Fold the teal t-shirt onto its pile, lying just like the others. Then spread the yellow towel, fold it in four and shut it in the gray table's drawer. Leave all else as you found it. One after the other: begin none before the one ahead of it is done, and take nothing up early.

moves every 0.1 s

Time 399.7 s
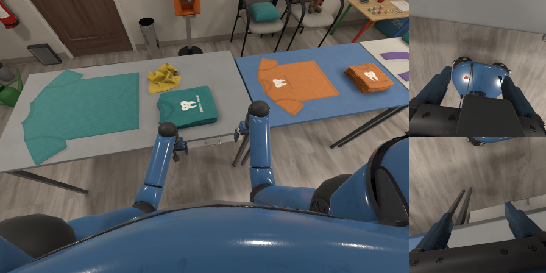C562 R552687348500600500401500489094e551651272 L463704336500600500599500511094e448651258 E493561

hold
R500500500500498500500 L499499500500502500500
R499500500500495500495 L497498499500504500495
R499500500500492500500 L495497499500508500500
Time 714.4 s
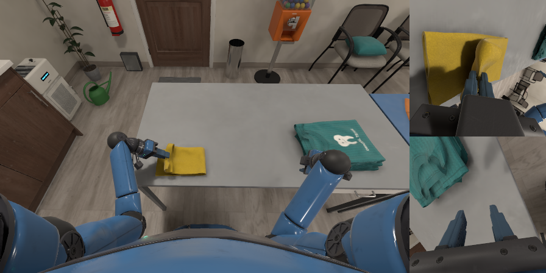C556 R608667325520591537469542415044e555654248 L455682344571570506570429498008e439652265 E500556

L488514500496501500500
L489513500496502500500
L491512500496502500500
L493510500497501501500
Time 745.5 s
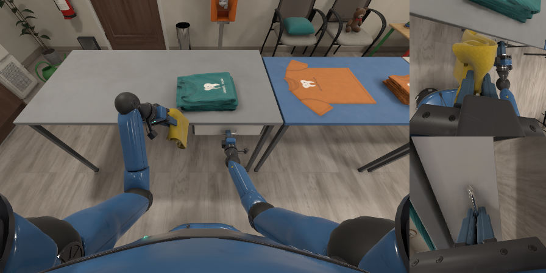C556 R536704396501524597500597476008e548650271 L466645365546583531588454491018e443646284 E500556

R500498488
R500498483 L500497499501500500500
R500498479 L500496498
R500498478 L501495498
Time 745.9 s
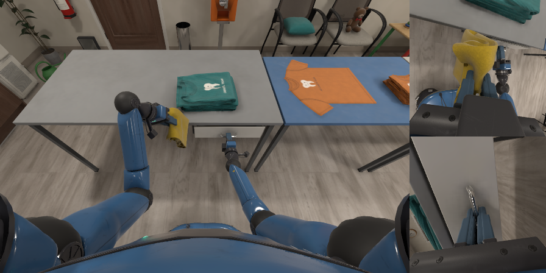C556 R536704390501524597500597476008e549652265 L466644365546583531588454491018e443646285 E500556

R500498479 L501496500501500500500
R500498480 L501497501502500500500
R500498480 L501497500
R500498480 L500497499501499499500
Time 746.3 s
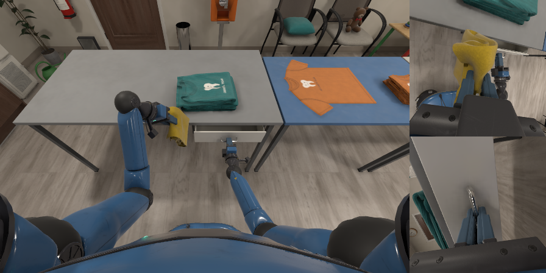C556 R535704381501524597500597476008e551654255 L467643365546582533589455490018e443646285 E500556

R500498480 L500496499
R500498480 L500496499501500500500
R500498480 L501496500
R500498480 L501497500501500500500
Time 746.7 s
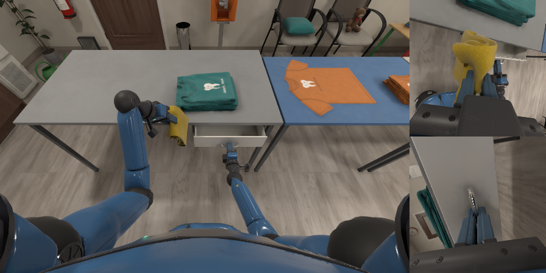C556 R535704373501524597500597476008e552654247 L467642366546582534589455491018e443645285 E500556

R500498480 L500497500
R500498481 L500496499501500500500
R500498481 L500496499
R500498480 L501496500501500499500
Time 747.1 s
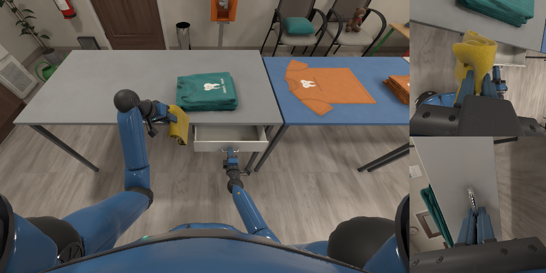C556 R535704365501524597500597476008e554654240 L467640366546582535589455490018e443645286 E500556

R500498480 L501497500502500499500
R501498480 L500497500
R501498480 L500497499
R500498481 L500496499501500500500
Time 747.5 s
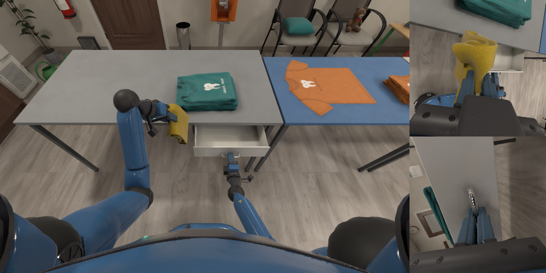C556 R535704357501524597500597476008e557654233 L467640367546581536588454490017e443645286 E500556

R500498482 L501496500
R500498484 L501497500501499500500
R500498487 L500498499
R501498491 L500498499
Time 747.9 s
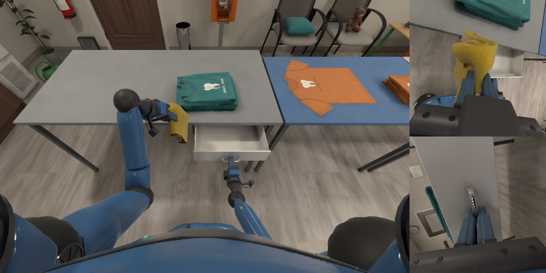C556 R535704351501524597500597476008e559653228 L467639367545581537589455490018e443645286 E500556

R501498495
R500498497
hold
hold
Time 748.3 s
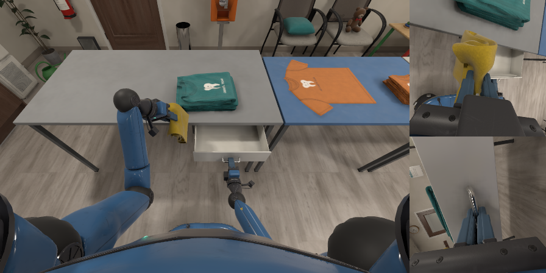C556 R535704350501524597500597476008e560652227 L467639367545581537589455490018e443645286 E500556

hold
hold
L500498498
hold
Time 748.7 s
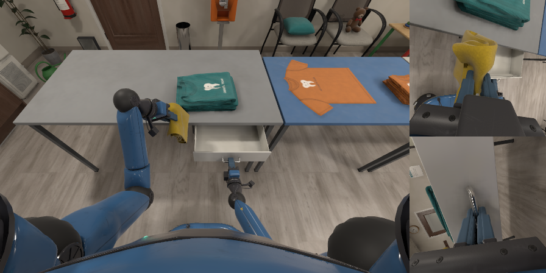C556 R535704350501524597500597476008e560652227 L467638367545581537589455490018e443645286 E500556

hold
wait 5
R501498498 L505499499
R500498497 L512499500
R500498495 L519499500
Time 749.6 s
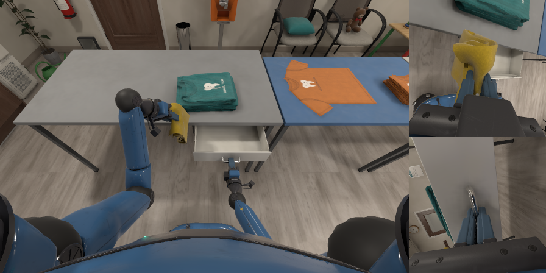C556 R535704350501524597500597476008e560652227 L470639367545581537589455490018e445645286 E500556

R500498494 L524498500500501500500
R500498494 L528498501
R500498494 L531499502
R501498494 L532499501
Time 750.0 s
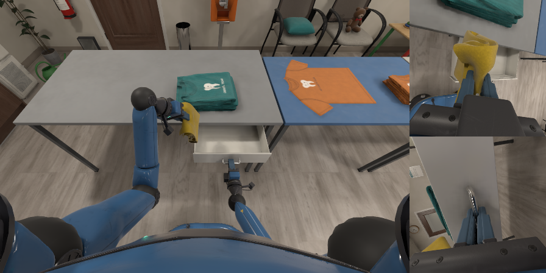C556 R535704348501524597500597476008e561652226 L482638368545581537589455490018e449644287 E500556

R501498493 L532499501499500500500
R500498493 L532499501
R500498493 L532499501
R500498493 L532498501
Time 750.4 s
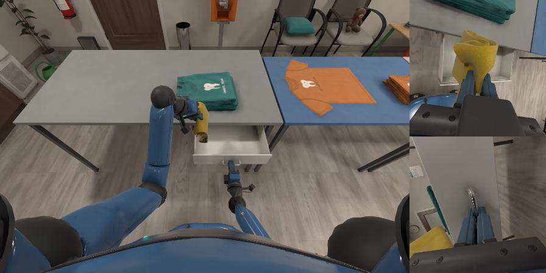C556 R535704346501524597500597476008e562652224 L496639368545582536589455491018e456643289 E500556

R500498493 L532498500500501499500
R500498494 L532499500499501499500
R500498494 L532500500498501500500
R500498494 L532500499498500500500
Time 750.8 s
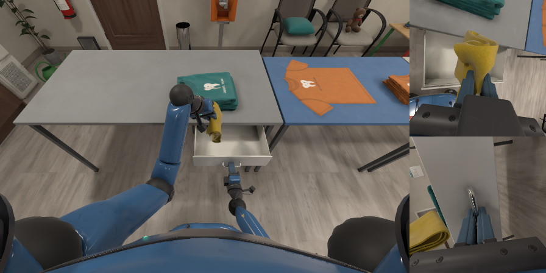C556 R535704344501524597500597476008e563651223 L511639369545583533589455491018e462641291 E500556

R501498493 L532500499498500500500
R500498493 L532500499498501500500
R500498493 L532499498498501500500
R500498494 L532500498498501500500
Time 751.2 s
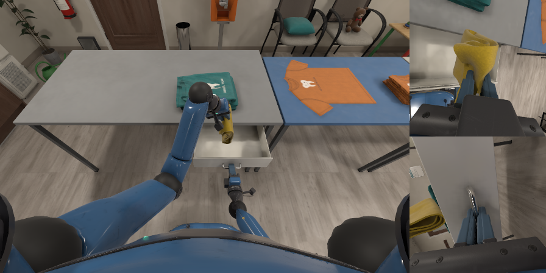C556 R535704341501524597500597476008e564651221 L525639369545584530589455492018e470637293 E500556

R501498494 L531500499498501500500
R500498494 L531501499497501500500
R500498495 L531502499496501500500
R500498496 L532504499494501501500
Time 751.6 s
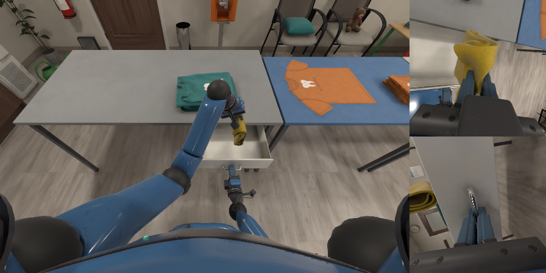C556 R535704340501524597500597476008e565650220 L540640368545586525589456493018e477632296 E500556

L531504499494501502500
R500498497 L528504499494501502500
R500498496 L524503499495501501500
L519502499496501500500
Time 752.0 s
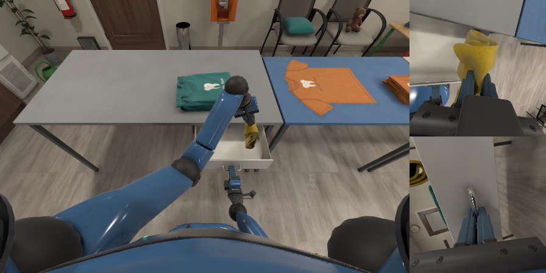C556 R535704339501524597500597476008e566650220 L552643368542589516591458495017e485625300 E500556

L513501498497500500500
L507500498
hold
L499498500500500500500
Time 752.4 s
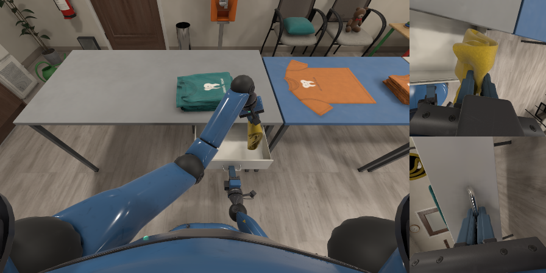C556 R535704339501524597500597476008e566650220 L556643368542590513591458496017e487622301 E500556

hold
L500499499
hold
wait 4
L501502499498499501500
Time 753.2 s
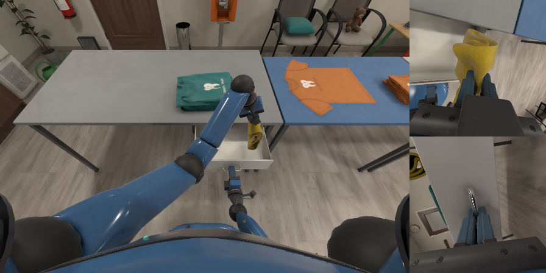C556 R535704339501524597500597476008e566650220 L556643368542590513591458496017e487622301 E500556

L502506498497500502500
L504509498497501502500
L505512497496501502500
L505515497494500502500
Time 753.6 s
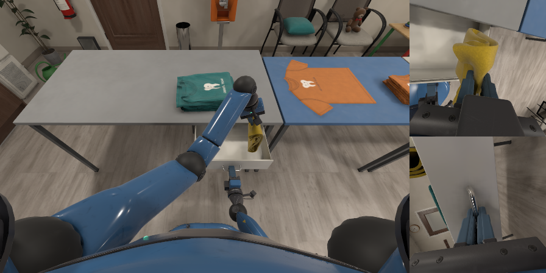C556 R535704339501524597500597476008e566650220 L558648368539592508592461497017e489620303 E500556

L506517497494500502500
L504518498
L503518498498500501500
L502518498
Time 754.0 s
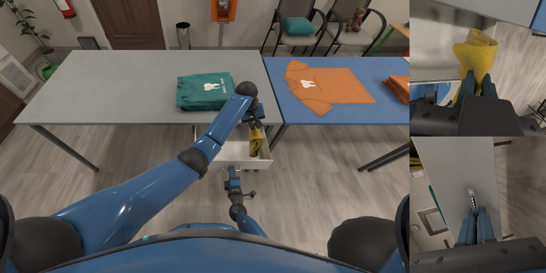C556 R535704339501524597500597476008e566650220 L560656367537593502593463499017e490618304 E500556

L502518499499500500500
L502518499
L501517500499500500500
L500518500
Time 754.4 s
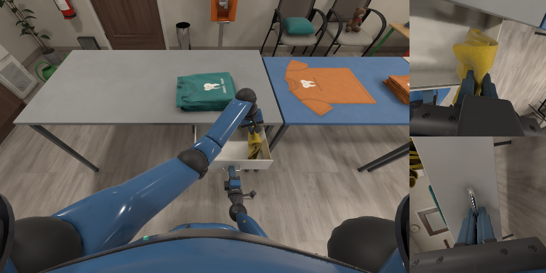C556 R535704339501524597500597476008e566650220 L561665367537593500593463499017e490618304 E500556

L498517500499500499500
L494516499
L490515500500500498500
L489515500
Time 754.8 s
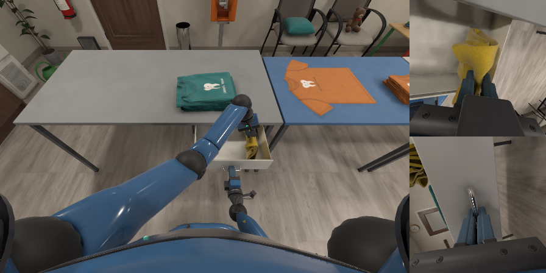C556 R535704339501524597500597476008e566650220 L558673367539592499592461499017e488620303 E500556

L489515501500500498500
L488514500500499498500
L487513500500499498500
L487512500
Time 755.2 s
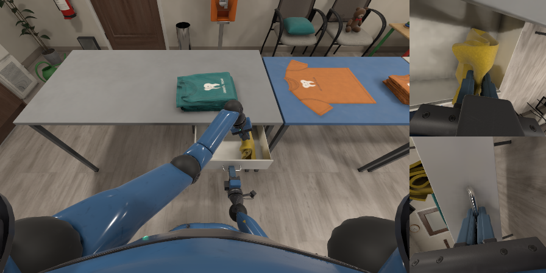C556 R535704339501524597500597476008e566650220 L553679368542591500591458500017e483624302 E500556

L487512500500500499500
L486513500500500498500
L486513500
L487512500500500499500
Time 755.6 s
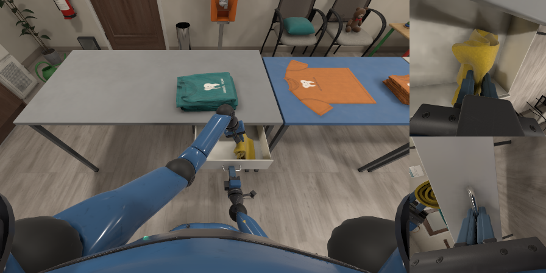C556 R535704339501524597500597476008e566650220 L547685368543590500590457499017e479628300 E500556

L487512500500500499500
L487513500500500498500
L487514499
L487513500
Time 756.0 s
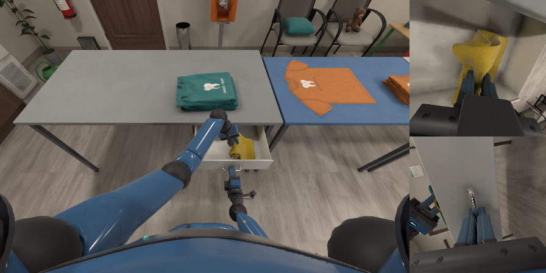C556 R535704339501524597500597476008e566650220 L541692368545589500589455499017e475631299 E500556

L487513500500499499500
L487513499500500498500
L486513499
L487513500500500499500
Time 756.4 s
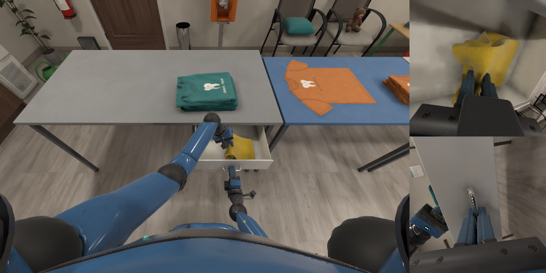C556 R535704339501524597500597476008e566650220 L535698369547588500588453499017e472633298 E500556

L488514499500499498500
L487514499
L487514500500500499500
L489512500500500499500
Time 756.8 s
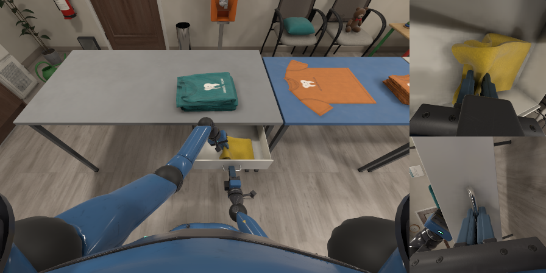C556 R535704339501524597500597476008e566650220 L530704369548587500587452499017e469634298 E500556

L490511500500500498500
L492509499
L495506499
L497504499
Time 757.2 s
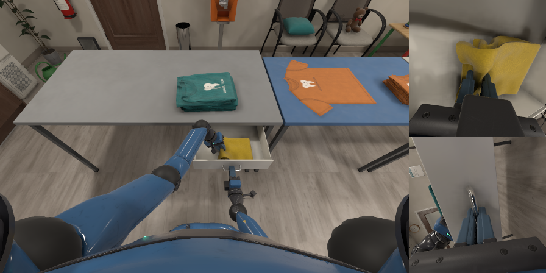C556 R535704339501524597500597476008e566650220 L526708369550586500586450499017e467635298 E500556

R501498499
hold
hold
hold
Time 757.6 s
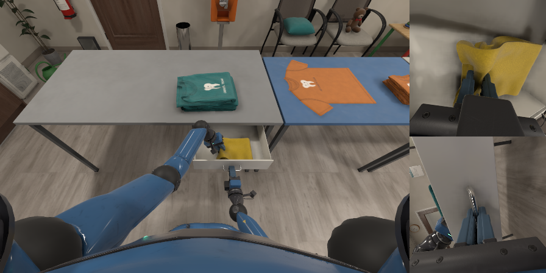C556 R535704339501524597500597476008e566650220 L526709369550586500586450499017e467635298 E500556

hold
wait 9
L500500499500500502500
L500500499501500504500
L500501500501500506500
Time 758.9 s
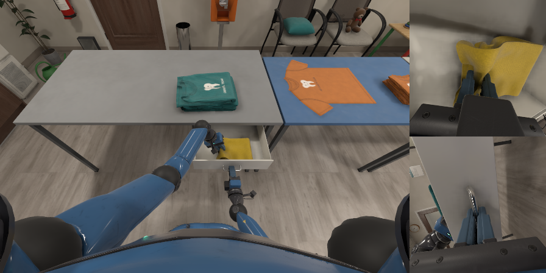C556 R535704339500524597500597476008e566650220 L526708369548588500588452499017e468635298 E500556

L500502499501499509500
L500501499501499510500
L499501499502500511500
L499501499502500512500
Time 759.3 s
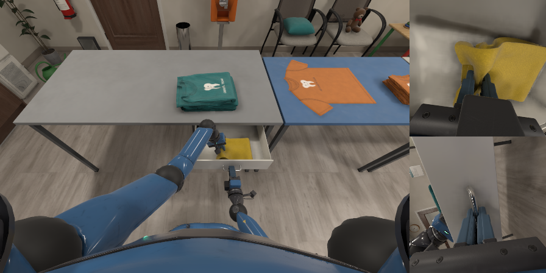C556 R535704339500524597500597476008e566650220 L526709369536593502593464499017e471634298 E500556

L500501500502499512500
L499502500502499512500
L499502499502500512500
L499502499502500511500
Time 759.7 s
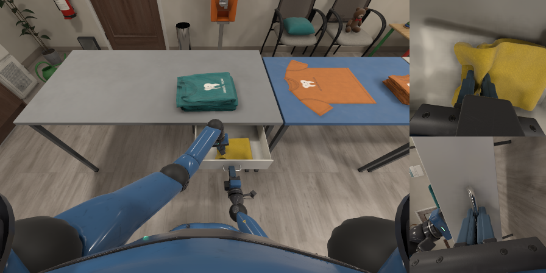C556 R535704339500524597500597476008e566650220 L526709369520598506598480499017e475632298 E500556

L499503499501499511500
L499504499501499511500
L499504499501500510500
L498504499501500508500
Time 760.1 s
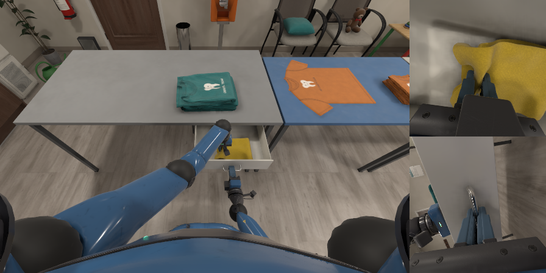C556 R535704339500524597500597476008e566650220 L525710369506600508600494499016e480628300 E500556

L498503499501499507500
hold
hold
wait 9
L498504499500500501510
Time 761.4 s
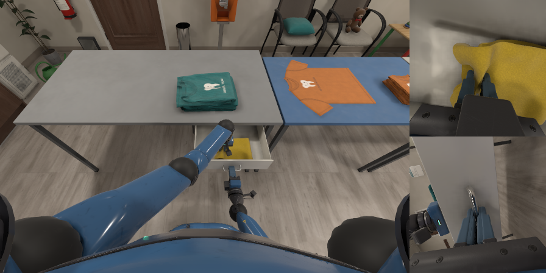C556 R535704339500524597500597476008e566650220 L525709369501600508600499500016e482626301 E500556

L498504499500500501504
L498503499500500501510
hold
L499502499500500501505
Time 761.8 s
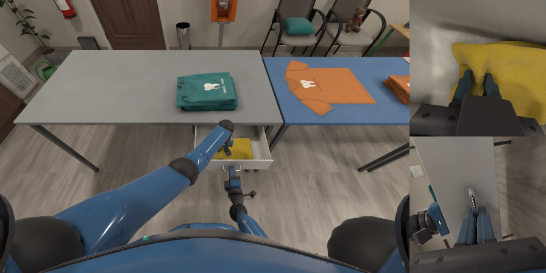C556 R535704339500524597500597476008e566650220 L525710369501600508600499499026e482626301 E500556

L497502499
L497502499501500501506
L496502499
L496502499500500501506
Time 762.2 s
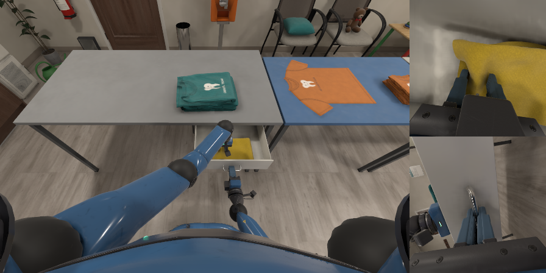C556 R535704339500524597500597476008e566650220 L524710369501600509600499499037e481627300 E500556

L496502499
L496502499500500500506
L495502499
L496502499500500501506
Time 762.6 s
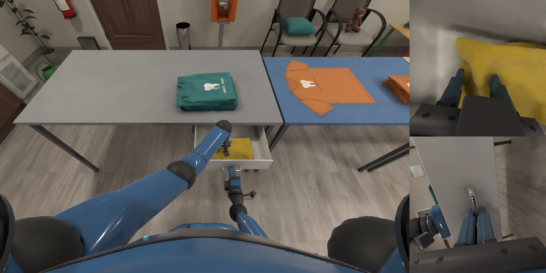C556 R535704339500524597500597476008e566650220 L522710369501600509600499499049e480629299 E500556

L496502499
L496502499500500501505
L495502499
L496502499500500501506
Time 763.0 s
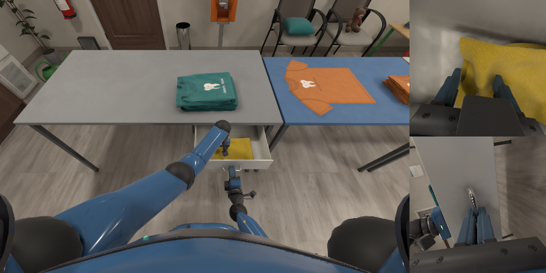C556 R535704339500524597500597476008e566650220 L521710369501600509600499499061e479630299 E500556

L496502499
L496502499500500501505
L496502499
L496502499
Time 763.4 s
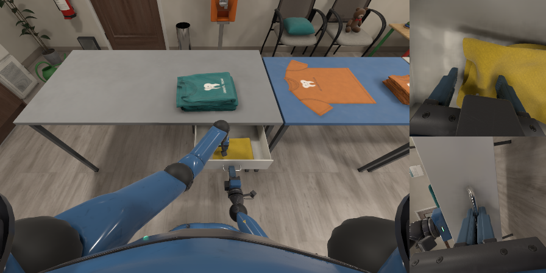C556 R535704339500524597500597476008e566650220 L520710369501600509600499499072e478630298 E500556

L495502499
L495502499
L496502499
hold
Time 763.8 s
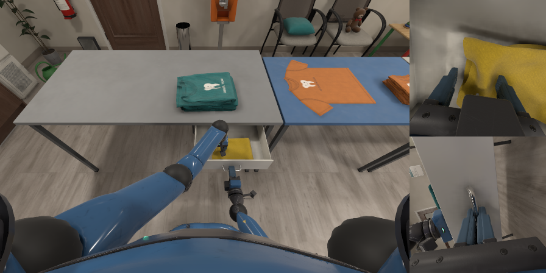C556 R535704339500524597500597476008e566650220 L518710369501600509600499499072e477631298 E500556

hold
hold
L498499499
L498496499
L499492499
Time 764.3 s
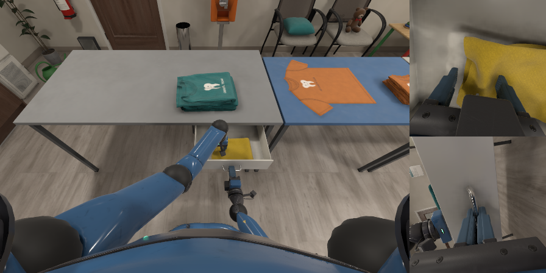C556 R535704339500524597500597476008e566650220 L518709369501600509600499499072e477632297 E500556

L500487499
L500484500
L500482500
L500483500
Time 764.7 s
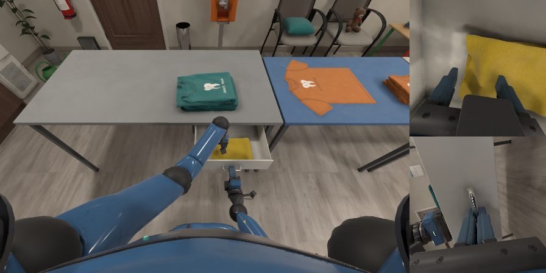C556 R535704338500524597500597476008e566650219 L518702369500600509600500499072e476633296 E500556

L500486499
L500489499
L500492500
L500495500
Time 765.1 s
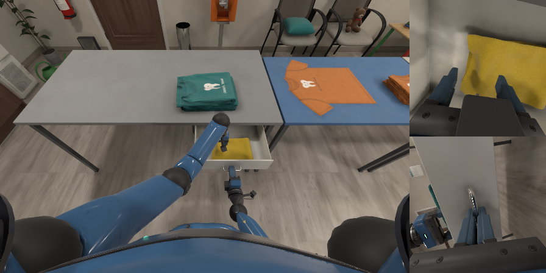C556 R535704338500524597500597476008e566650219 L518697369500600509600500499072e476633295 E500556

hold
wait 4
L501500500
hold
hold
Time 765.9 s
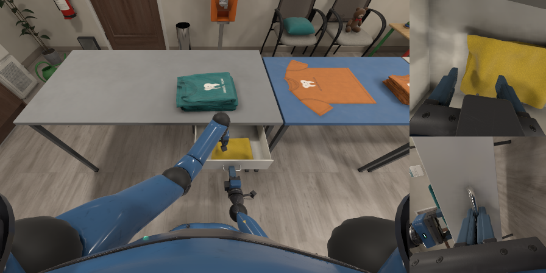C556 R535704338500524597500597476008e566650219 L518697369500600509600500499072e476633296 E500556

L500499500
hold
L500500500
L501501500500500499500
L503502501500500498497
L505504502501500498500
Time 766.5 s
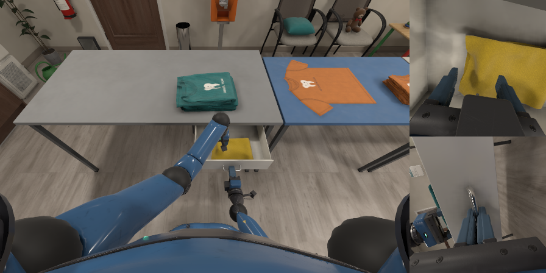C556 R535704338500524597500597476008e566650219 L519698369502600509600498499072e476633296 E500556

L506504503501500498500
L507505504501500497494
L508506505501500496493
L508507505501500496500
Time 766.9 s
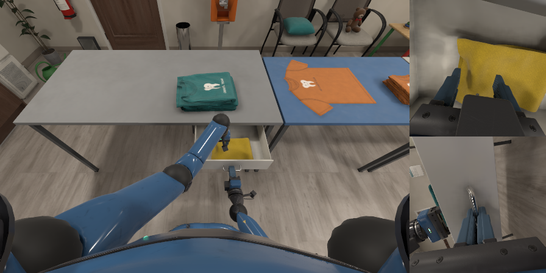C556 R535704338500524597500597476008e566650219 L522701372507599510600494499062e477631297 E500556

L508506504502500496500
L507507503502500496500
L505508503
L502509502500501499500
